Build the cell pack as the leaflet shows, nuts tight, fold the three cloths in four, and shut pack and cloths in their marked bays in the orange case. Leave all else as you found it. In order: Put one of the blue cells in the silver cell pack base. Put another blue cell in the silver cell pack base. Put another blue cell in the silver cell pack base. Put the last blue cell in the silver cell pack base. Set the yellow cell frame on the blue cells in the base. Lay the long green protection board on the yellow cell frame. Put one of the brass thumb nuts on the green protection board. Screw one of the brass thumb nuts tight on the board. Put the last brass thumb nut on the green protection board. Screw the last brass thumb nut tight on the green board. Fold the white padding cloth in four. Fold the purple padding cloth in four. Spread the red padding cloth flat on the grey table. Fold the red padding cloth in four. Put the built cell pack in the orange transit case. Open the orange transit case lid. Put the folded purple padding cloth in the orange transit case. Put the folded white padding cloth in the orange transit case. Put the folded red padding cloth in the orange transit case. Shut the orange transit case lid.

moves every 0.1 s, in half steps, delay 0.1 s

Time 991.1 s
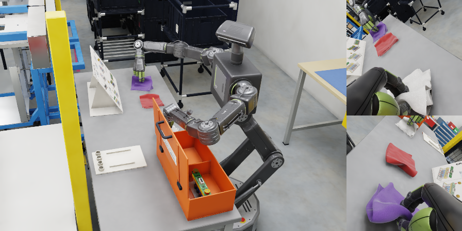C534 R456807812500600497504497400002t515541622i523559624m506559624r490543556l478542551e519751810 L502806671499600502521502402000t516458623i523442625m506444625r490457556l478458551e545746583

R505488494500498500500i499492497 L502488501
R503492497
hold
R503496497 L501498498
hold
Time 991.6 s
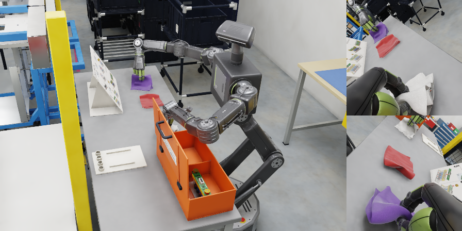C534 R456804811500600497505497400002t516541622i524559624m506559624r490543556l478542551e519750810 L502803672500600502521502402000t516458623i523442625m506444625r490457556l478458551e544745583

hold
R503492497502500499500 L502496499
R503484495
R504472493 L502492499
R504460493502498501500 L502488499
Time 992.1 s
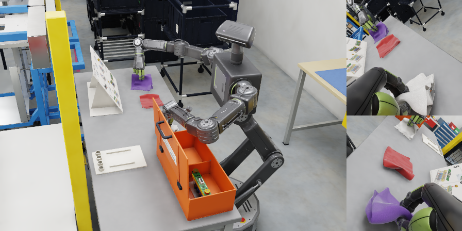C534 R456802810501600498505498400002t516541622i524559624m506559624r490543556l478542551e520750811 L502803672500600502521502402000t516458623i523442625m506444625r490457556l478458551e544745583

R503450491 L502484501
R505444488502498499500 L502482501
R504442486502498499500 L502478501
R504444486502498501500 L502476501500498500500
R505448482 L502474501e495480504
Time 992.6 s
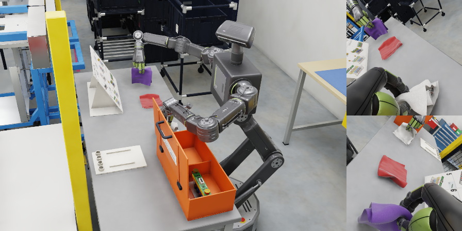C534 R456789808500600500507500400002t516541622i524559624m506559624r490543556l478542551e521746813 L501798672500600502522502402000t516458623i523442625m506444625r490457556l478458551e544743583

R508450477500496500500 L501472502
R510454470 L501470504
R512458463502496499500 L503470503500498500500
R513458459502496499500 L502470501
R513460459500496500500 L501472502498498501500
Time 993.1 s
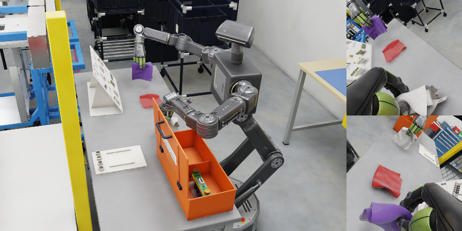C534 R458776800500600501510501401002t516541622i524559624m506559624r490543556l478542551e523742815 L501791673500600502523502403000t516458623i523442625m506444625r490457556l478458551e543738583

R513462459498494501500 L500472500
R514464458e501486504 L502472499
R516466456500496500500e501488502 L503472497500498500500
R517472453500496500500 L505470494
R516480449 L504472493
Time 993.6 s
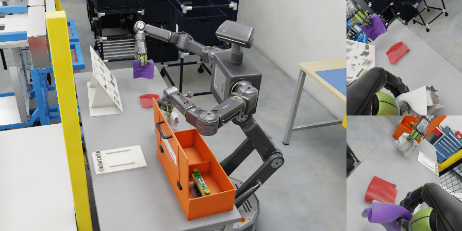C534 R461767789500600501514501401002t516541622i524559624m506559624r490543556l478542551e524740816 L501783673499600501525501403000t516458623i523442625m506444625r490457556l478458551e543735584

R518484449498496501500 L506474492500498500500
R520486448 L506472492
R520488448500498500500 L507472489
R519488446499498498500 L507474488500498500500
R519488446498496499500 L506474486
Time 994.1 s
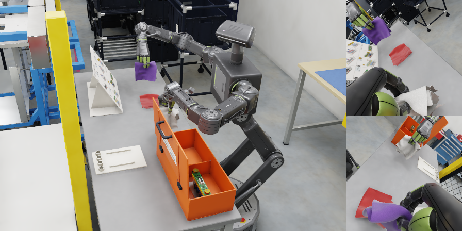C534 R465764775500600501517501401002t516541622i524559624m506559624r490543556l478542551e524740816 L502776671499600501526501403000t516458623i523442625m506444625r490457556l478458551e545732582

R519488446500496500500 L504474486e509482495
R517488447 L505474488499498498500
R517488447498498501500 L507472488
R520488448498496501500 L507472488
R519488446500496500500 L507474488500498500500
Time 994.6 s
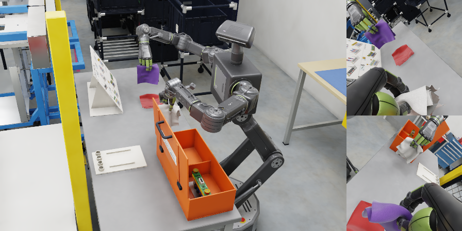C534 R469761760500600501520501402002t516541622i524559624m506559624r490543556l478542551e522741814 L503770668500600500527500404000t516458623i523442625m506444625r490457556l478458551e548728580

R519488446e484494488 L507474488
R519488446500498500500 L507474488
R520488448498496501500 L507474488498498501500
R519488446 L507474488
R518488449500498500500 L507474488
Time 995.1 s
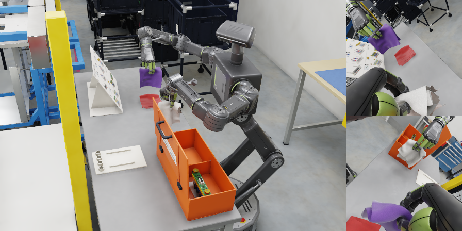C534 R474758746500600501523501403002t516541622i524559624m506559624r490543556l478542551e518740811 L505763665500600500529500404000t516458623i523442625m506444625r490457556l478458551e551725579

R518488449500496500500 L507472488500498500500
R519488446 L507474488
R519488446498498501500 L505476488
R520488448500496500500 L505476488500498500500
R518488449500496500500e475492472 L505478490
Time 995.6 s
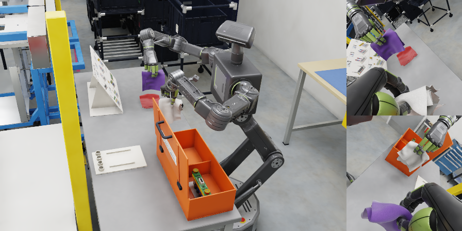C534 R479756731500600501526501403002t516541622i524559624m506559624r490543556l478542551e512740805 L506756661500600499530499405000t516458623i523442625m506444625r490457556l478458551e553723578

R518490449e477492473 L506482492
R517490453498498501500e480492477 L505486494
R515490460e483494478 L503490495
R511492474500498500500 L503492497
R508494485
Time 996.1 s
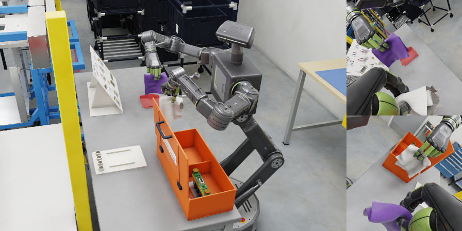C534 R482753719500600501528501404002t516541622i524559624m506559624r490543556l478542551e506739799 L506752660500600499531499405000t516458623i523442625m506444625r490457556l478458551e554722577

R505498494
L502496501
hold
hold
hold
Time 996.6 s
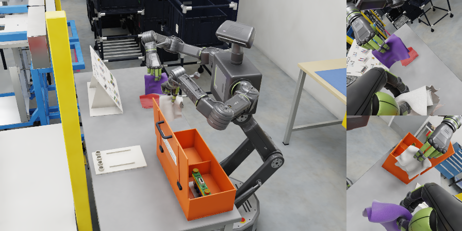C534 R483753717500600501528501404002t516541622i524559624m506559624r490543556l478542551e505738797 L506752660500600499531499405000t516458623i523442625m506444625r490457556l478458551e555721577

hold
R503498497
hold
hold
hold
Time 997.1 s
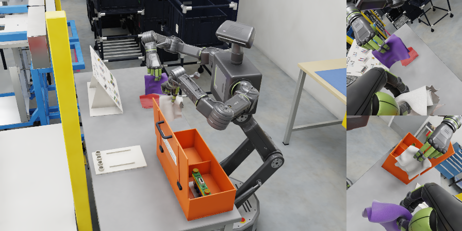C534 R483753717500600501528501404002t516541622i524559624m506559624r490543556l478542551e505738797 L506752660500600499531499405000t516458623i523442625m506444625r490457556l478458551e555721577

hold
hold
hold
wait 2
L505498494
L507498488
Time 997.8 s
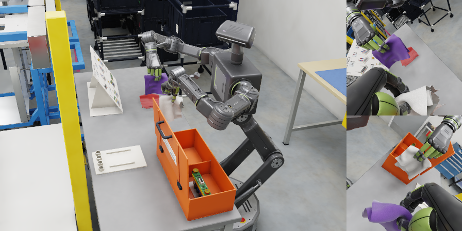C534 R483753717500600501528501404002t516541622i524559624m506559624r490543556l478542551e505738797 L506752660500600499531499405000t516458623i523442625m506444625r490457556l478458551e555721577

R502498499 L510498478502498501500
L514496469
L517494459504500501500e541508477
L519494452504500501500
L519496452504500501500
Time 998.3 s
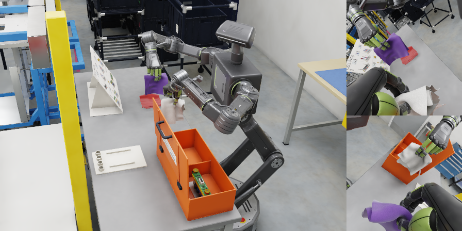C534 R483753717500600501528501404002t516541622i524559624m506559624r490543556l478542551e505738797 L509751651499600502531503405000t516458623i523442625m506444625r490457556l478458551e561723573

L518496455504500501500
L517494453505500503500
L517494453
L519496452504500501500
L519496452504500501500
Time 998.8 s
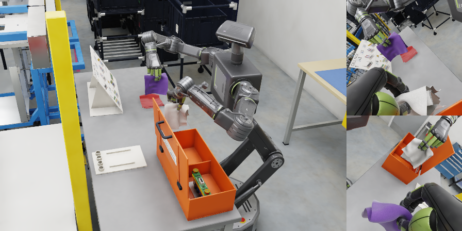C534 R483753717500600501528501404002t516541622i524559624m506559624r490543556l478542551e505738797 L514751638497600507531507405000t516458623i523442625m506444625r490457556l478458551e574728568

L518494455504500501500
L518494455504500501500
L516496456505498503500
L516500457
L514510469505500503500
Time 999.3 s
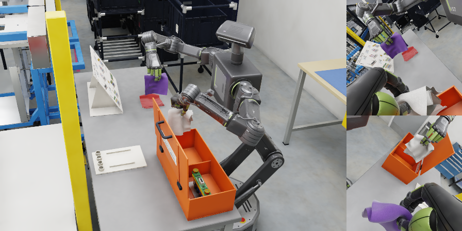C534 R483753717500600501528501404002t516541622i524559624m506559624r490543556l478542551e505738797 L518750626496599512532513406000t516458623i523442625m506444625r490457556l478458551e586731565

L509520481509500503500
L504530493511500503500
L502540501511500503500
L502546506514500504500
L500546508514500506500
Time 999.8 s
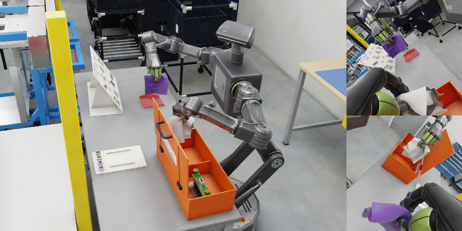C534 R483753717500600501528501404002t516541622i524559624m506559624r490543556l478542551e505738797 L519758622493597522531523408000t516458623i523442625m506444625r490457556l478458551e594735565

L498546509512500507500
L499546511512500505500
L498546513511500503500
L496544516509500503500
L497544518507500504500
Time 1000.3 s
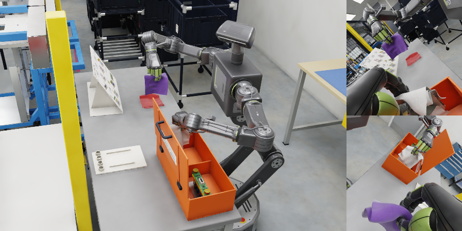C534 R483753717500600501528501404002t516541622i524559624m506559624r490543556l478542551e505738797 L518771626489594534530535411000t516458623i523442625m506444625r490457556l478458551e598738565

L498542520507498504500
L498538520
L496532516505500503500e489500497
L499522511e492500500
L500510506
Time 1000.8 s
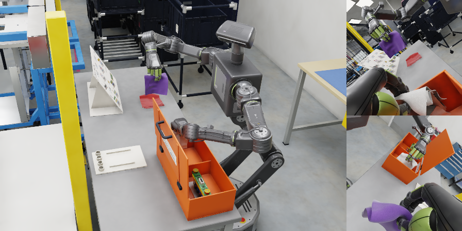C534 R483753717500600501528501404002t516541622i524559624m506559624r490543556l478542551e505738797 L516782630487591539529541414000t516458623i523442625m506444625r490457556l478458551e597740565

L501504504
hold
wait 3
L501498504
hold
L501498504
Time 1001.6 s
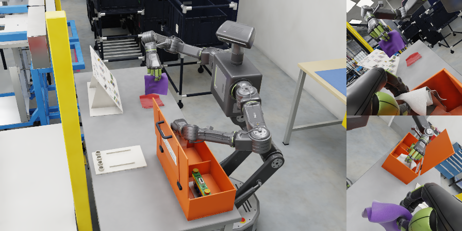C534 R483753717500600501528501404002t516541622i524559624m506559624r490543556l478542551e505739797 L516783631487591539529542414000t516458623i523442625m506444625r490457556l478458551e596740565

hold
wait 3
L502500499
L502502499
L504504499
L503506497
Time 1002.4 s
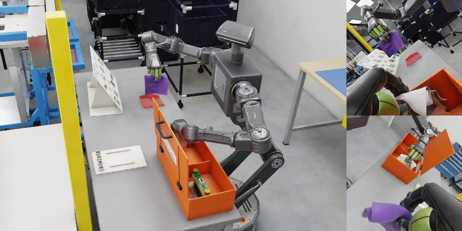C534 R483753717500600501528501404002t516541622i524559624m506559624r490543556l478542551e505739797 L516784631487591539529542414000t516458623i523442625m506444625r490457556l478458551e596740565

L503508497
L503506497
L505506494
L506506492
L505506494
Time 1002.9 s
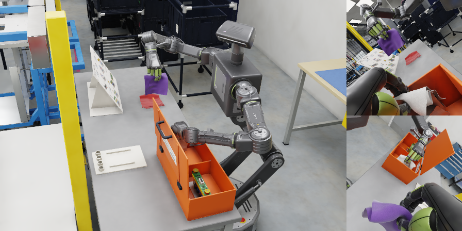C534 R483753717500600501528501404002t516541622i524559624m506559624r490543556l478542551e505739797 L517786629487591539529542414000t516458623i523442625m506444625r490457556l478458551e597741565

L505504494
L504504493
L503502491
L506502492
L506502492
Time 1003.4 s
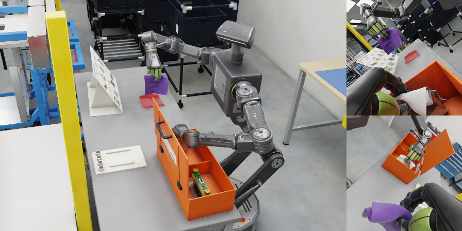C534 R483753717500600501528501404002t516541622i524559624m506559624r490543556l478542551e505739797 L517788627487591540529542414000t516458623i523442625m506444625r490457556l478458551e598741565

L506502492
L506502492
L504504493
L504504493
L506502492
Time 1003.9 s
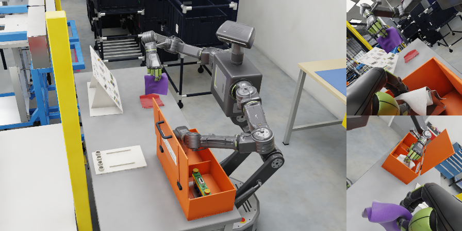C534 R483753717500600501528501404002t516541622i524559624m506559624r490543556l478542551e505739797 L518789624487591540529542414000t516458623i523442625m506444625r490457556l478458551e599741565

L505502490
L504502493
L504502493
L506504492
L506504492498500499500
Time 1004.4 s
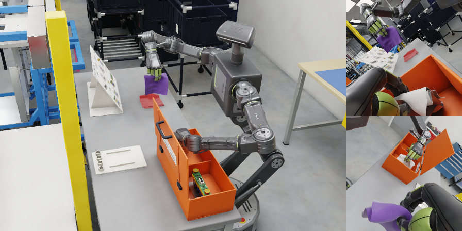C534 R483753717500600501528501404002t516541622i524559624m506559624r490543556l478542551e505739797 L519790622487591540529542414000t516458623i523442625m506444625r490457556l478458551e600741565

L504504493
L504504493
L504504493
L504504493498500499500
L506504494
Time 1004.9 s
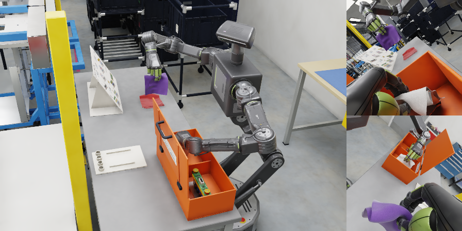C534 R483753717500600501528501404002t516541622i524559624m506559624r490543556l478542551e505739797 L520792619487591539529541413000t516458623i523442625m506444625r490457556l478458551e601741565

L506504494
L505504494498500501500
L504504493
L504504493498500499500
L504504493498500499500
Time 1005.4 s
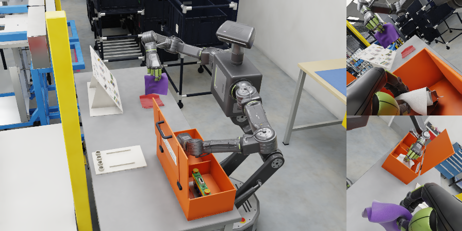C534 R483753717500600501528501404002t516541622i524559624m506559624r490543556l478542551e505739797 L521794617488592537529539413000t516458623i523442625m506444625r490457556l478458551e602741565

L505504494496500499500
L505504494
L505504494498500499500
L504504493496500499500
L505504494496500499500
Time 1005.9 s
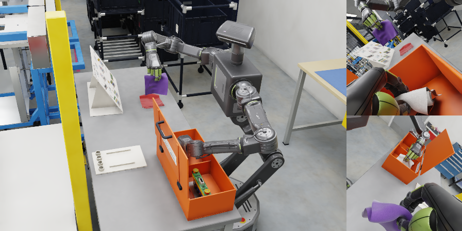C534 R483753717500600501528501404002t516541622i524559624m506559624r490543556l478542551e505739797 L522796614489593534530536412000t516458623i523442625m506444625r490457556l478458551e602740565

L505504494496500499500
L505506494495500497500
L503506495495500497500
L503506497496500499500
L505506494494500500500
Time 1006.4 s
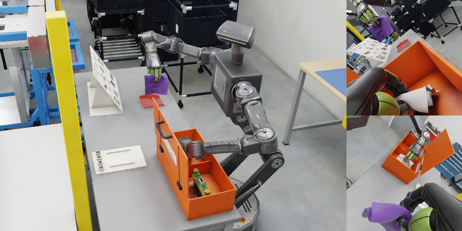C534 R483753717500600501528501404002t516541622i524559624m506559624r490543556l478542551e505739797 L522798612490595530530532410000t516458623i523442625m506444625r490457556l478458551e602740565

L505506494493500498500
L503504497493500498500
L503504495493500498500
L503504495495500497500
L503506495495500497500
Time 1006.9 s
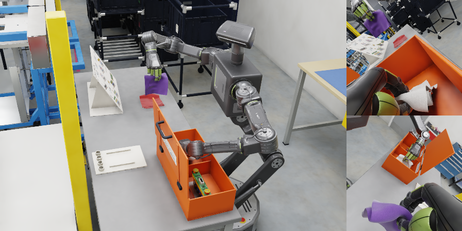C534 R483753717500600501528501404002t516541622i524559624m506559624r490543556l478542551e505739797 L523800610492597524531526409000t516458623i523442625m506444625r490457556l478458551e602740565

L505506496494500500500
L505506496494500500500
L505506496495500497500
L503506497495500497500
L503506495493502498500
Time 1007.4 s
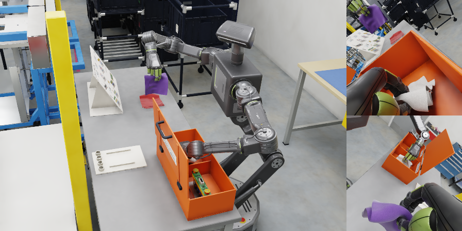C534 R483753717500600501528501404002t516541622i524559624m506559624r490543556l478542551e505739797 L524803608494598520532521407000t516458623i523442625m506444625r490457556l478458551e602740565

L503506497493500498500
L503506497493500498500
L503508497493500498500
L503508497
L503506497496500499500
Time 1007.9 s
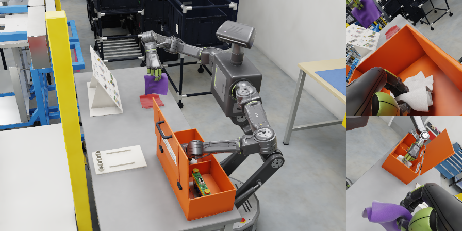C534 R483753717500600501528501404002t516541622i524559624m506559624r490543556l478542551e505739797 L524805607495599514532514406000t516458623i523442625m506444625r490457556l478458551e602741565

L503506497493500498500
L503506497493500498500
L503506497493500498500
L503506497495500497500
L504504499496500499500
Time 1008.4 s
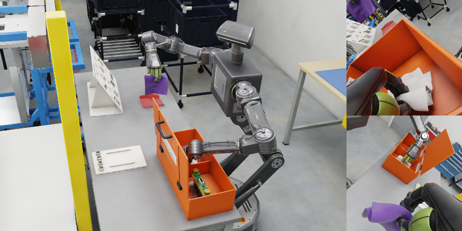C534 R483753717500600501528501404002t516541622i524559624m506559624r490543556l478542551e505739797 L525808605497600508532509406000t516458623i523442625m506444625r490457556l478458551e601741565

L504502499
L502500501
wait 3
Lt501487495i498509497m500507497r500500501l500500501
L502498499t500495498i499505498m500502498r500500503
Lt500505501i500499500m501497500r500502508l501502505
